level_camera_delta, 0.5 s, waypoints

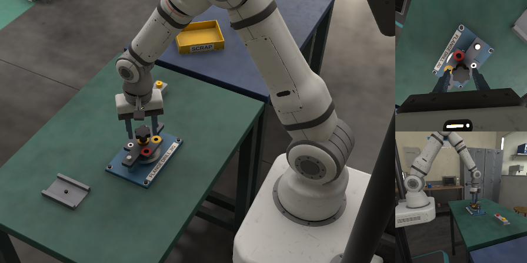R -147 1003 968, 0 100 0, -98 0 -19, 51. Base. Camera 1099, 0 72 69, 100 0 0

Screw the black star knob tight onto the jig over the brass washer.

R500500500500500500456
